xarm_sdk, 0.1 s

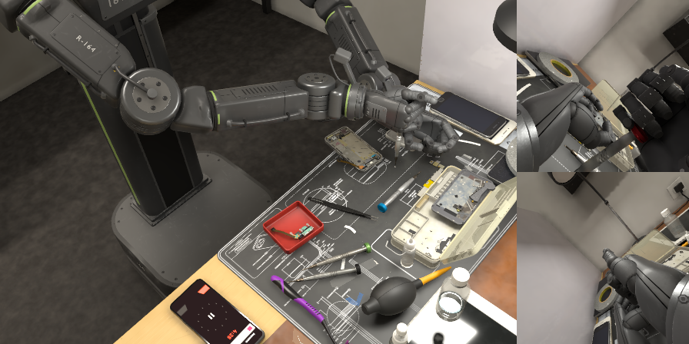R 607 222 152, 40 92 -5, 92 -40 2, 0, tips 46 84 65, 19 39 47, 4 38 45, -11 35 39, -24 37 53. L 647 172 79, 57 -82 0, -82 -57 0, 12, tips 14 -22 91, 14 -57 92, 5 -36 62, -9 -34 55, -18 -33 50. Base. Camera 937 -415 763, -53 39 -75, 69 72 -11
right.set_servo_cartesian([606.9, 222.1, 152.5, 154.9, -87.1, 91.5])
right.set_gripper_position(0)
right.move_thumb(45.6, 84.2, 65.2)
right.move_index(19.3, 39.1, 47.3)
right.move_middle(4.0, 37.6, 44.8)
right.move_ring(-10.9, 35.3, 39.2)
right.move_little(-23.9, 36.5, 53.1)
left.set_servo_cartesian([647.2, 171.6, 78.6, 89.1, -89.9, 35.8])
left.set_gripper_position(128)
left.move_thumb(14.5, -21.8, 90.7)
left.move_index(14.2, -56.6, 91.8)
left.move_middle(5.1, -36.4, 62.1)
left.move_ring(-8.6, -33.9, 55.4)
left.move_little(-18.1, -33.0, 50.2)
base.move(0.0, 0.0, 0.0)

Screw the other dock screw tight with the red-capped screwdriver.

right.set_servo_cartesian([607.1, 221.6, 151.0, 155.6, -87.1, 90.8])
right.move_thumb(45.7, 84.3, 65.2)
right.move_index(19.9, 41.1, 47.2)
right.move_middle(4.0, 39.7, 44.4)
right.move_ring(-11.0, 36.6, 38.6)
right.move_little(-24.1, 37.5, 52.8)
left.set_servo_cartesian([647.2, 171.4, 78.6, 116.9, -89.9, 8.1])
left.set_gripper_position(124)
left.move_thumb(14.3, -22.3, 90.9)
left.move_index(14.1, -56.5, 91.8)
left.move_middle(5.1, -36.6, 62.1)
left.move_ring(-8.6, -33.9, 55.0)
left.move_little(-17.9, -33.1, 49.6)
base.move(0.1, 0.0, 0.0)
